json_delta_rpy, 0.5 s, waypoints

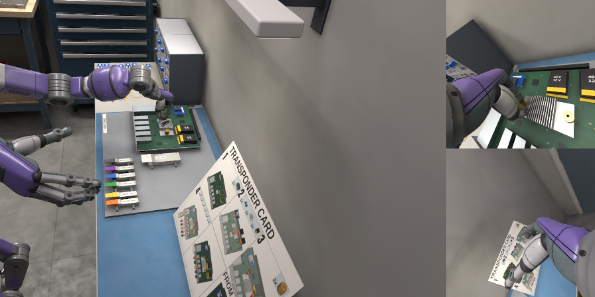R 421 -356 414, 86 43 -27, 35 -89 -30, 96, tips 15 -12 123, 21 106 124, 4 106 125, -13 107 122. L 660 294 54, 0 0 -100, -75 -66 0, 7, tips 15 -30 124, 15 -62 125, 6 -44 74, -10 -40 66. Base. Camera 487 -845 815, 28 74 -61, 96 -27 11

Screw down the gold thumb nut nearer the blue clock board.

{"left": {"position": {"x": 0.6, "y": 0.3, "z": -0.9}, "rotation": {"roll": -0.2, "pitch": 0.2, "yaw": -24.9}, "grip": 0.00, "thumb": {"thumb_x": 8.1, "thumb_y": -50.0, "thumb_z": -30.5}, "index": {"index_x": 11.7, "index_y": 47.6, "index_z": -34.2}, "middle": {"middle_x": 0.2, "middle_y": 0.1, "middle_z": -5.9}, "ring": {"ring_x": 0.0, "ring_y": -0.1, "ring_z": -4.9}}, "base": {"forward": 0.1, "left": -0.1, "turn_left": 0.0}}
